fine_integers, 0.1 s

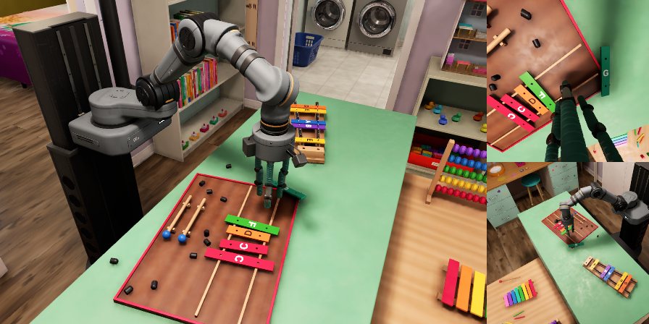R 631 -59 70, 0 0 -100, -31 95 -1, 44. Base. Camera 878 -704 665, -36 73 -58, 89 46 2
63079,-5904,6998,-4907,30989,-79,4360,0,0,0

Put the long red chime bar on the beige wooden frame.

63145,-11283,6861,-4783,31012,-76,4360,0,8,0
